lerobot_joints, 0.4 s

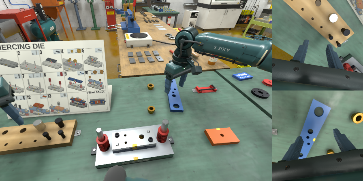R joints 97 45 -94 89 -86 91 19, 514 -239 88, 0 0 -100, -42 91 0, 76. L joints 101 73 -82 125 -77 103 -97, 347 297 151, 1 1 -100, 49 -87 0, 44. Torso joints 339. Base. Head -8 40. Camera 113 -12 427, 76 -11 -64, -14 -99 0
{"right_j1.pos": 96.5, "right_j2.pos": 44.6, "right_j3.pos": -93.9, "right_j4.pos": 88.6, "right_j5.pos": -85.6, "right_j6.pos": 90.9, "right_j7.pos": 19.4, "right_grip.pos": 69, "left_j1.pos": 100.9, "left_j2.pos": 72.9, "left_j3.pos": -82.4, "left_j4.pos": 125.0, "left_j5.pos": -77.4, "left_j6.pos": 102.9, "left_j7.pos": -97.0, "left_grip.pos": 40, "t1.pos": 339.3, "forward.pos": 0.0, "left.pos": 0.0, "turn_left.pos": 0.0, "pan.pos": -8.0, "tilt.pos": 40.0}

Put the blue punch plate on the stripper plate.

{"right_j1.pos": 94.0, "right_j2.pos": 41.4, "right_j3.pos": -95.9, "right_j4.pos": 77.4, "right_j5.pos": -86.7, "right_j6.pos": 87.5, "right_j7.pos": 40.7, "right_grip.pos": 69, "left_j1.pos": 100.7, "left_j2.pos": 73.0, "left_j3.pos": -82.5, "left_j4.pos": 125.0, "left_j5.pos": -77.5, "left_j6.pos": 102.7, "left_j7.pos": -97.1, "left_grip.pos": 40, "t1.pos": 340.6, "forward.pos": -0.2, "left.pos": -0.1, "turn_left.pos": 0.0, "pan.pos": -7.9, "tilt.pos": 40.1}
